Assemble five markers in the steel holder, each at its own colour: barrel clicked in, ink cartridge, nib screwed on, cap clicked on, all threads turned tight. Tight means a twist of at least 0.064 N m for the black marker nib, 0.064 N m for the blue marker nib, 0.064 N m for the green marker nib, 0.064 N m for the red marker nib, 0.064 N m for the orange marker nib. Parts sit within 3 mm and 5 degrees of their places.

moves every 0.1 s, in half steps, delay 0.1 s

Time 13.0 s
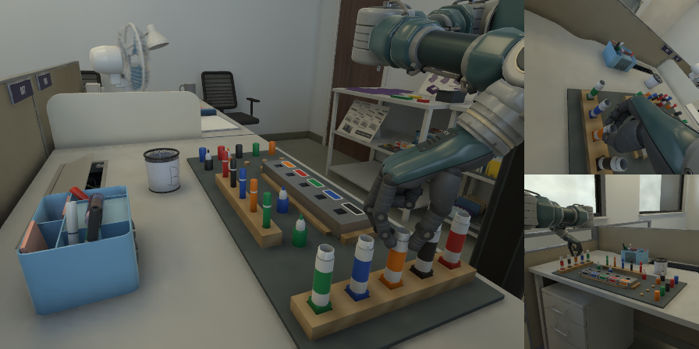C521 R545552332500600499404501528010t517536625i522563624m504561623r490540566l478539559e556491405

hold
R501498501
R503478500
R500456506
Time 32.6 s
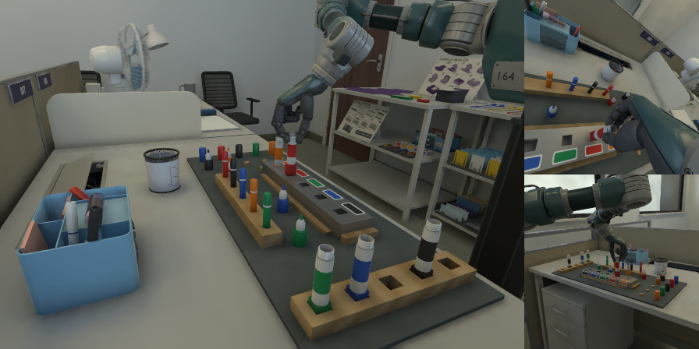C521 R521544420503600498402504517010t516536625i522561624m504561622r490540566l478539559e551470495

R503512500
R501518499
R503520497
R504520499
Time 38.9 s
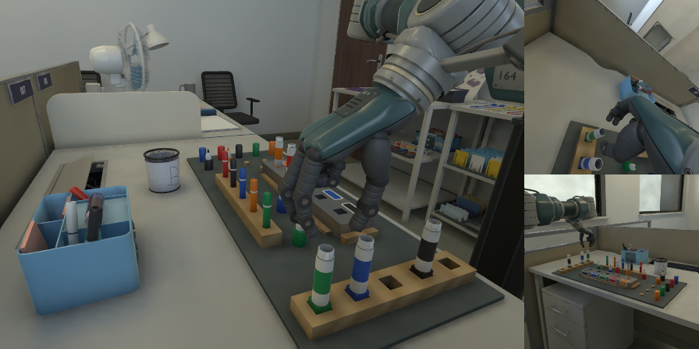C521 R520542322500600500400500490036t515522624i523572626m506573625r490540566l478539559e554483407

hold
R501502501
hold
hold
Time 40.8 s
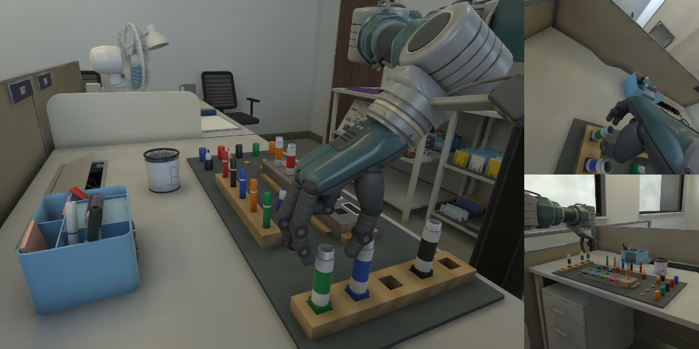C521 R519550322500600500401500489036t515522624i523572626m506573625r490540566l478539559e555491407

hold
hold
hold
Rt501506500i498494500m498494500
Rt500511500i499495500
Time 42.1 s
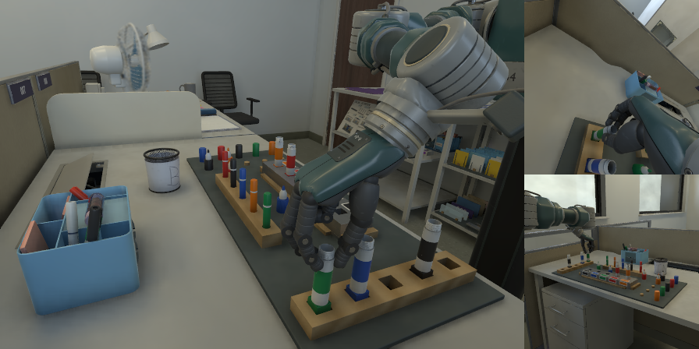C521 R519553322500600500401500489011t516535625i522561624m503560622r490540566l478539559e555492407

hold
hold
R503480500
R503456503
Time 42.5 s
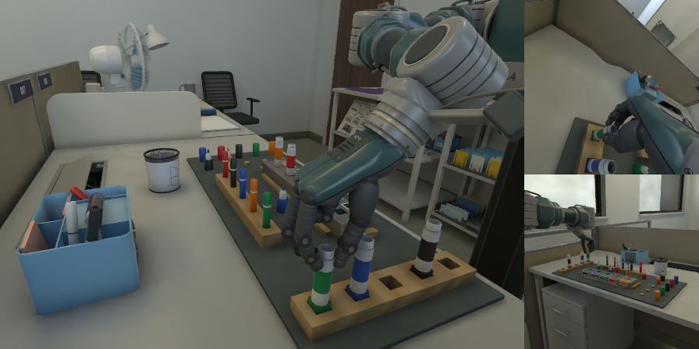C521 R519552322500600500401500489010t516535625i522561624m504561622r490540566l478539559e555492407

R503430514
R505420531
R507436558
R507464583
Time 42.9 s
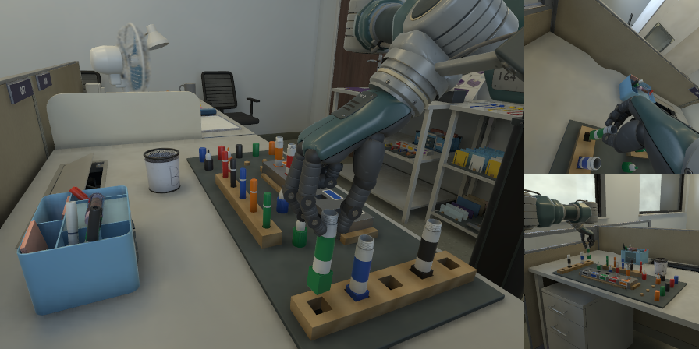C521 R520540325500600499401500489011t515535625i522561624m503561622r490540566l478539559e552485411

R508488599e457498593
R509498600
R511504602
R511506602
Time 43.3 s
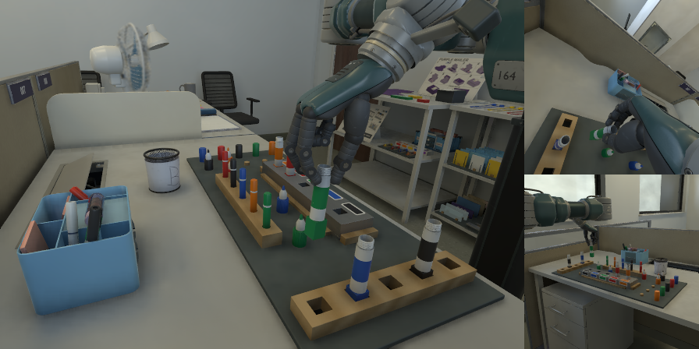C521 R521535343500600499401500489011t515535625i522561624m503561622r490540566l478539559e544483429

R511504599
R511504599
R511502599
R509502600503500500500
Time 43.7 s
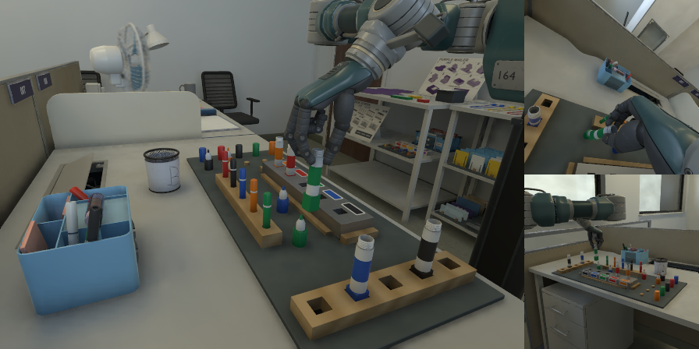C521 R523536365500600499401500489011t515535625i522561624m503561622r490540566l478539559e540482450

R509504600
R511504599
R511504599
R511504596
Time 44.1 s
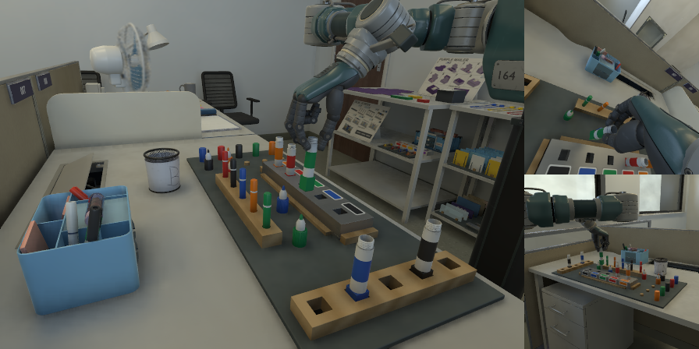C521 R525537386500600500401500489011t515535625i522561624m503561622r490540566l478539559e541482471

R508512582
R507520564
R505524537
R503524514
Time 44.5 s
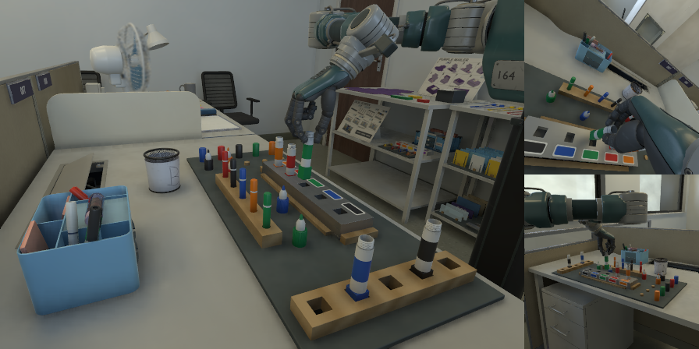C521 R526540404500600500401500489011t515535625i522561624m503561622r490540566l478539559e546484488

R503516500
R501508499
hold
hold
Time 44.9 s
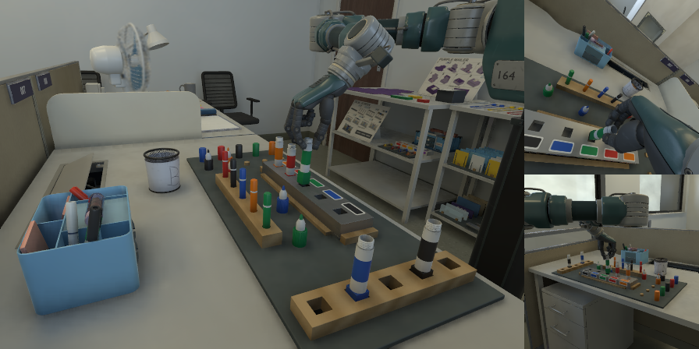C521 R527543405500600500401500489011t515535625i522561624m503561622r490540566l478539559e547485490

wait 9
R503498497
hold
hold
hold
R503500497501504499500
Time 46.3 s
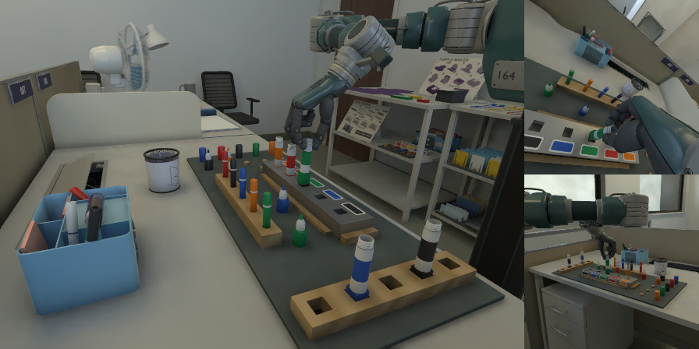C521 R527543405500600500401500489011t515535625i522561624m503561622r490540566l478539559e547485490

R503500497501508496500
R500500497501510496500
R501498499501510496500
R501498499501510496500
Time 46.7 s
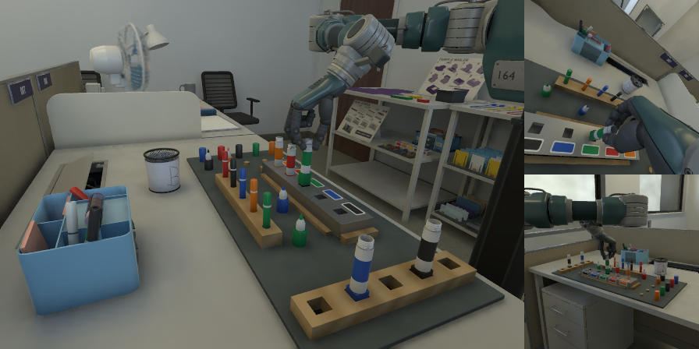C521 R526543405503600501400503495011t515535625i522561624m503561622r490540566l478539559e546485488

R501500499503510497500
R501502499503506497500
R501504499
R501506499
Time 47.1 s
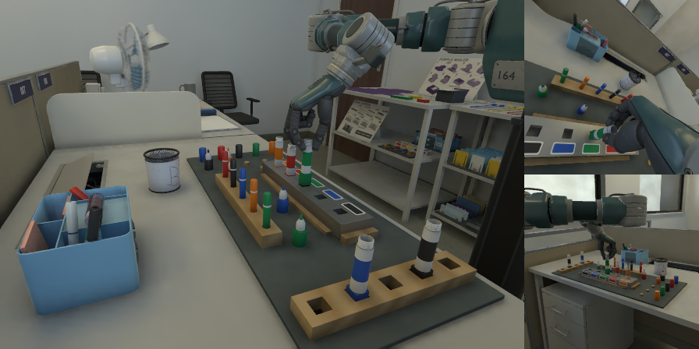C521 R526544405505600502400505500011t515535625i522561624m503561622r490540566l478539559e545485486

R503510500
R503514500
R501518499
R501518499
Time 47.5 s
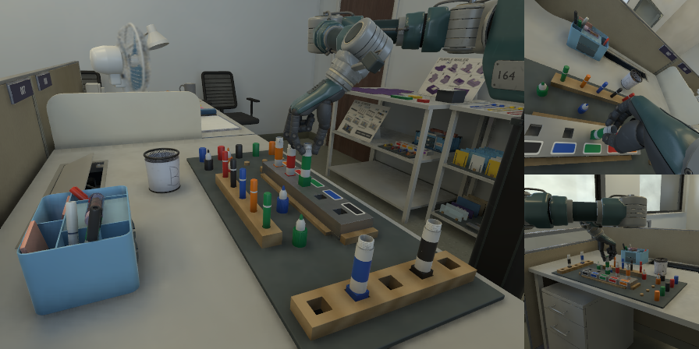C521 R526546405505600502400505500011t515535625i522561624m503561622r490540566l478539559e545486486

R504518499
R503516500
hold
hold
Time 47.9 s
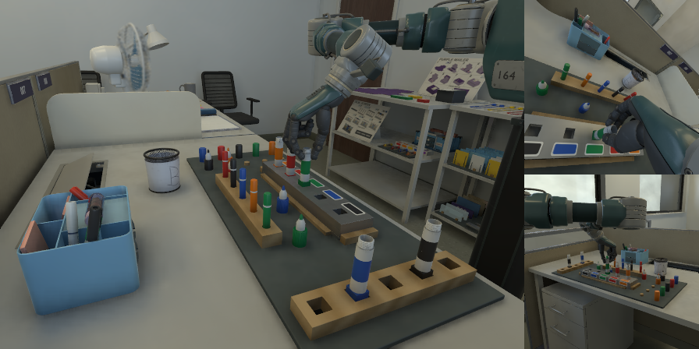C521 R526548405505600502400505500011t515535625i522561624m504561622r490540566l478539559e545488486

hold
Rt500510497i500496498m500496498
Rt500501500i500499500m500499500
Rt500499500i500501500m500501500
Rt500498500i500502500m500502500
R506504500t500498499i500502500m500503500
Rt500498499i500503500m500503500
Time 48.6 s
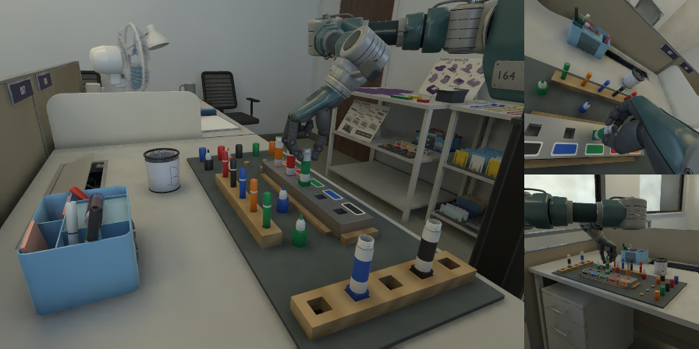C521 R526549405505600502400505500015t515533626i522563624m503563622r490540566l478539559e545488486

Rt500489499i500511501m501510502
Ri501513501m502511502
R501498499i501508501m502508502
Rt500497500i501501501
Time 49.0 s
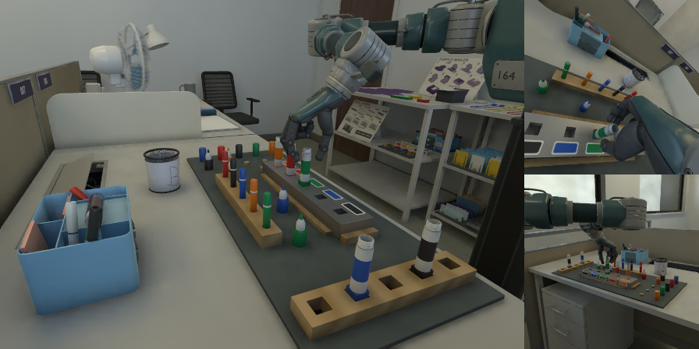C521 R526549405505600502400505500035t515523625i522574625m505573624r490540566l478539559e545488486

R501490499499498501500i501497500m501499501
R503478500499492504500i501496500m501497501
R507466501497488506500t500501500
R513458501496484507500i500499500
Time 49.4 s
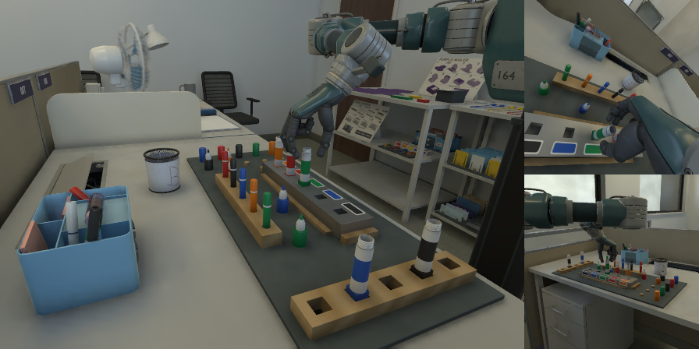C521 R526547405503600501400504496035t515522625i524572625m506572625r490540566l478539559e546487487

R521464502497486506500
R531482506
R531502506501498501500
R518514504
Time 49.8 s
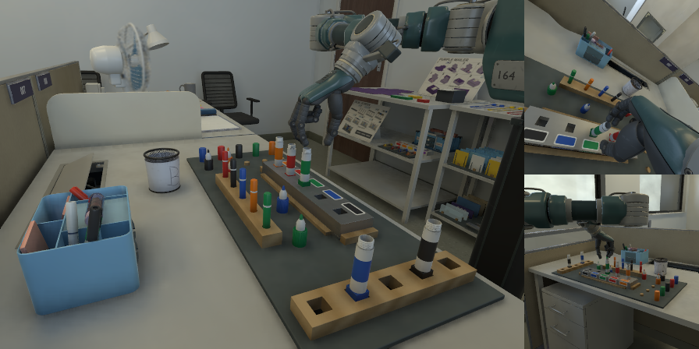C521 R531541406500600500401500489034t515522625i524571625m506571625r490540566l478539559e547485490

R508520500
R504522501
R506526503
R504532504m500502501
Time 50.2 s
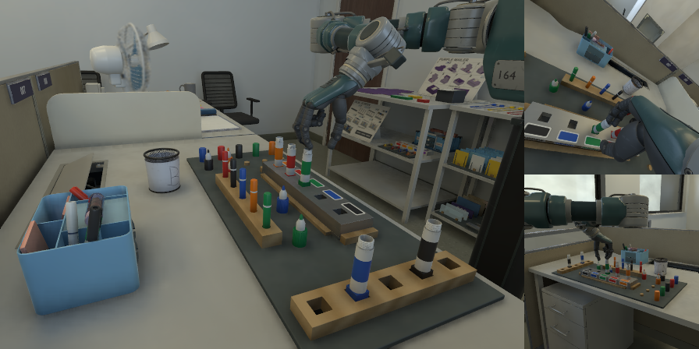C521 R532543406499600499401499489032t515522625i524570625m506569624r490540566l478539559e547486491

R504538504m500504502
R506544506i500504502
R504536504m500505502
Ri501504502
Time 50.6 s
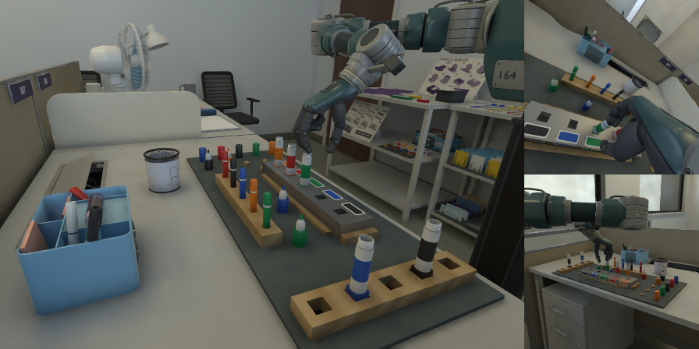C521 R532545406497600498401497489031t515523625i523569624m506569624r490540566l478539559e548487491

Ri501505502m501506503
hold
Rm501506503
R504524501t500499500i500506502m500508503
R504508499i500507502
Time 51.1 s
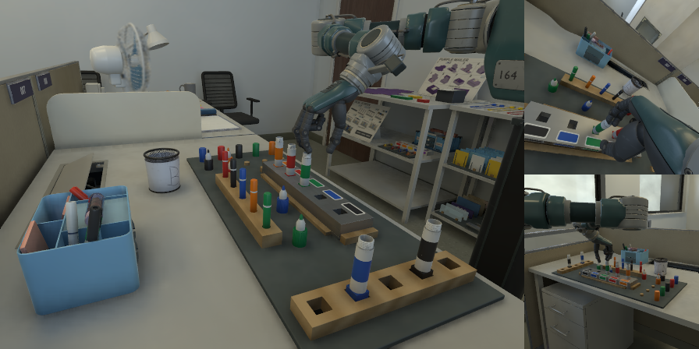C521 R532545407496600498401496489032t515523625i524570625m507570624r490540566l478539559e548488491

R502492484m500508503
R502480462
R502478434i500500499
R505484411i500497499m500496499
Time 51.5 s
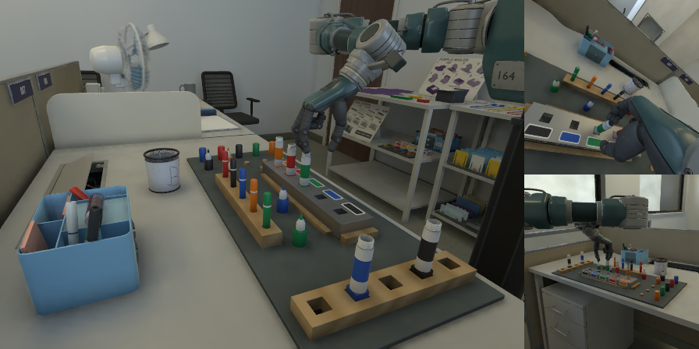C521 R532544404500600500401500489040t515522625i524576627m507578627r490540566l478539559e546487487

R505494400i500496499m500495498
R505498397m500495498
R505498397
R503498398
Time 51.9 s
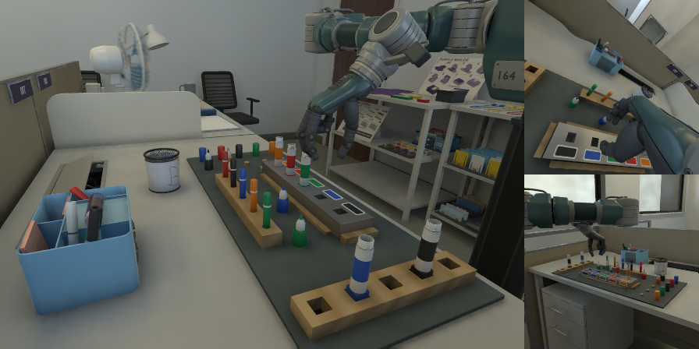C521 R532542384500600501401500489036t515522625i524573626m507573626r490540566l478539559e541486467

R503498398
R503500398
R505498397
R503498398
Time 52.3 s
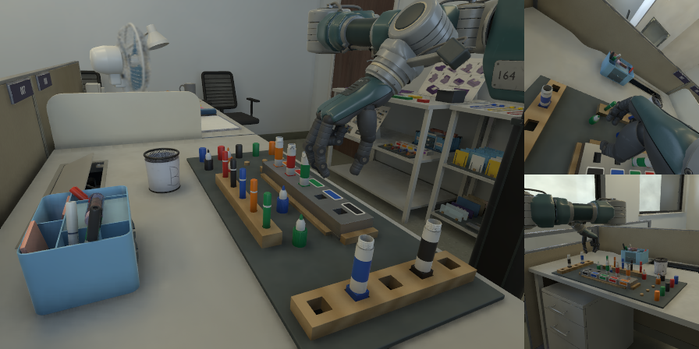C521 R532542363500600501401500489036t515522625i524572625m507573625r490540566l478539559e540487446

R503498398
R503500398
R505500405
R505500417
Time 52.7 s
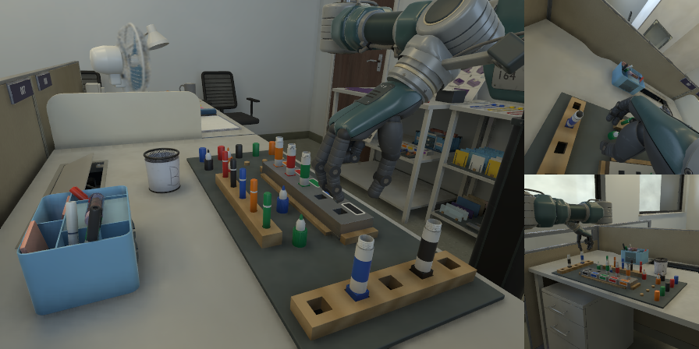C521 R532542341501600501401501489036t515522625i524572625m507573625r490540566l478539559e545487425

R503502438
R502510465
R500512486497502500500
R500510497
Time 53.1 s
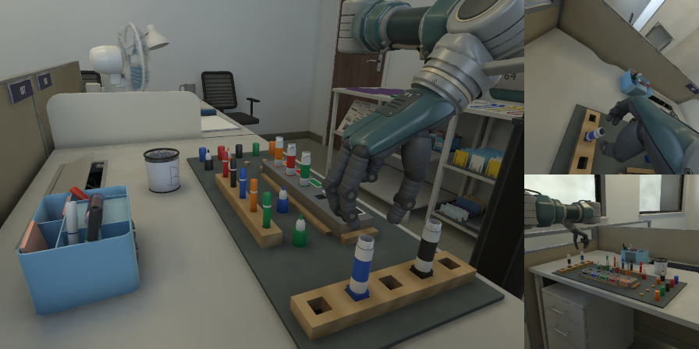C521 R532543327500600501401500489036t515522625i524572625m507573625r490540566l478539559e551487413

R503504500499500501500
hold
R503500500
hold
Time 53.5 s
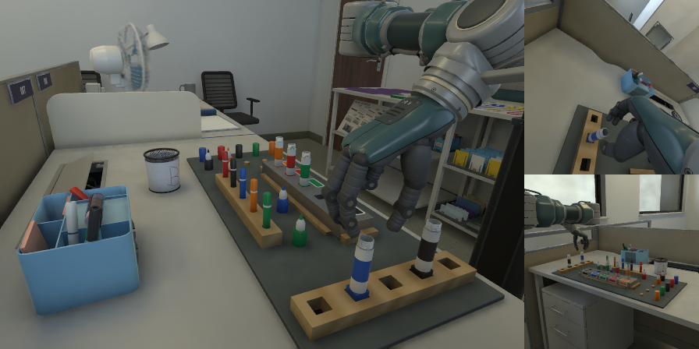C521 R532544327500600500401500489036t515522625i524572625m507573625r490540566l478539559e551488412

hold
hold
hold
R501500501
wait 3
R501504501
R501512501
R501520501
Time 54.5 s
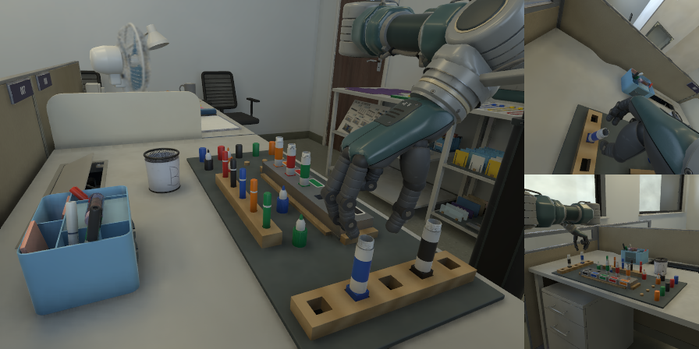C521 R532545327500600500401500489036t515522625i524572625m507573625r490540566l478539559e551488412

R501524501
R503524500
R503524500
R503520500
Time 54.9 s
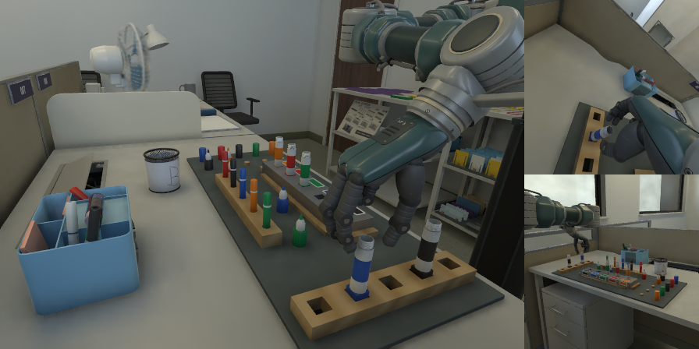C521 R532550327500600500401500489036t515522625i524572625m507573625r490540566l478539559e552491412

R500516500
hold
hold
R503498500
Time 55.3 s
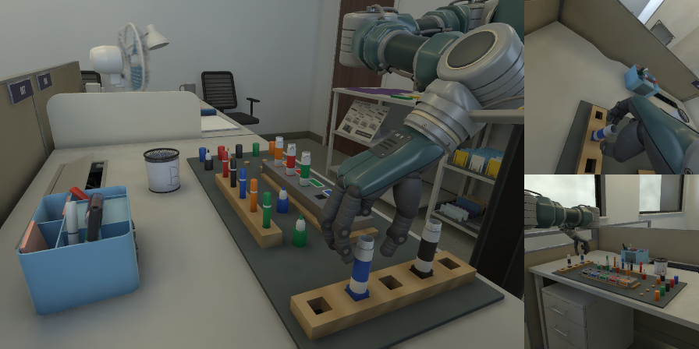C521 R532553327500600500401500489036t515522625i524572625m507573625r490540566l478539559e552492412

hold
Rt501508500i497495500m497494500
Rt501512500i499496501
Rt501512500i499491498m498491497
Rt501512499i500490498m500491497
Rt502513498i499491498m500491497
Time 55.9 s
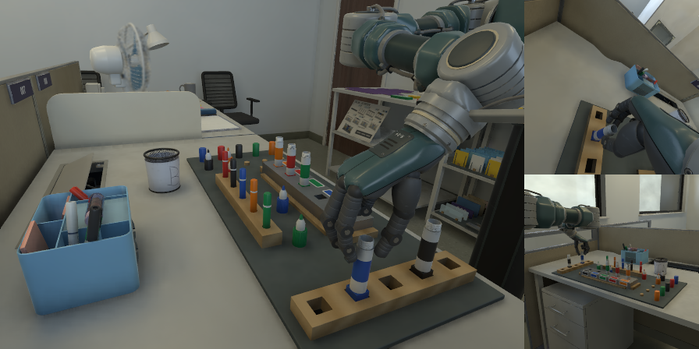C521 R532553327500600500401500489020t516532625i522567626m504566625r490540566l478539559e552492412

Rt502515497i499491497m500492497
Rt501518495i499491497m500491496
Rt500518495
Rt499519494m501492496
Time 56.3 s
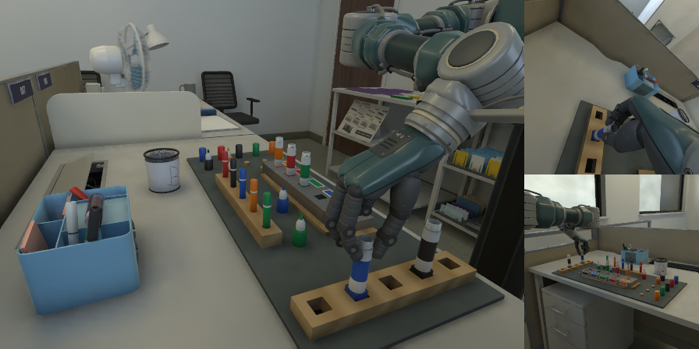C521 R532553327500600500401500489010t517536625i522562624m503561623r490540566l478539559e552492412

R501500501
hold
hold
hold
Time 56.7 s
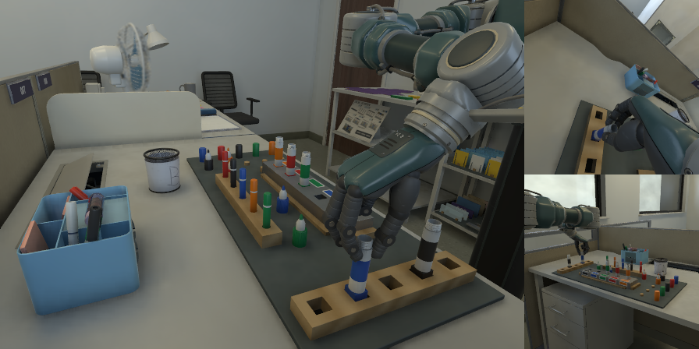C521 R532553327500600500401500489010t517537626i522562624m503561623r490540566l478539559e552492412

R503480500
R501462504
R501454527
R501460555
